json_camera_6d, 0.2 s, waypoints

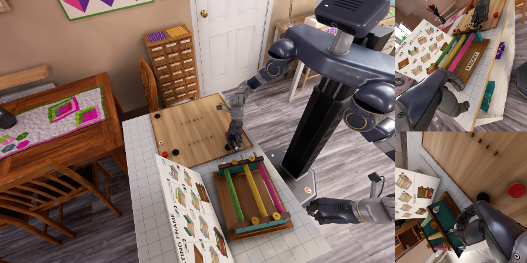R 186 74 921, 19 75 -64, -33 66 67, 11, tips 15 33 124, 23 59 126, 6 58 125, -10 43 56, -22 42 51. L 434 290 686, 10 64 76, 93 21 -30, 32, tips 15 -23 124, 24 -70 125, 6 -70 125, -10 -40 66, -21 -39 59. Base. Camera 1715, -10 -64 -76
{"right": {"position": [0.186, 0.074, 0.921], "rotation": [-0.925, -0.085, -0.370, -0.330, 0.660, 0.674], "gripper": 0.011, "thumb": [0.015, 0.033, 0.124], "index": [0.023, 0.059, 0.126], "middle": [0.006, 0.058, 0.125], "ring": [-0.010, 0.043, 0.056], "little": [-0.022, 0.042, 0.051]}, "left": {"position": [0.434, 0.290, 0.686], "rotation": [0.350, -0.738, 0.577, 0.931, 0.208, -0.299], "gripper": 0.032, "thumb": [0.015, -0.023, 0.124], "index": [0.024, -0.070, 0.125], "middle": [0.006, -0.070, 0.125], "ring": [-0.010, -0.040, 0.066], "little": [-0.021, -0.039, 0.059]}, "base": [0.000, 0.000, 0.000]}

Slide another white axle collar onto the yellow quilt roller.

{"right": {"position": [0.192, 0.088, 0.910], "rotation": [-0.929, -0.084, -0.362, -0.323, 0.663, 0.676], "gripper": 0.000, "thumb": [0.018, 0.047, 0.119], "index": [0.022, 0.049, 0.122], "middle": [0.007, 0.053, 0.123], "ring": [-0.010, 0.043, 0.056], "little": [-0.021, 0.041, 0.052]}, "left": {"position": [0.434, 0.291, 0.686], "rotation": [0.350, -0.738, 0.577, 0.931, 0.208, -0.299], "gripper": 0.032, "thumb": [0.016, -0.023, 0.124], "index": [0.024, -0.070, 0.126], "middle": [0.007, -0.070, 0.125], "ring": [-0.010, -0.040, 0.067], "little": [-0.021, -0.039, 0.059]}, "base": [0.000, 0.000, 0.000]}
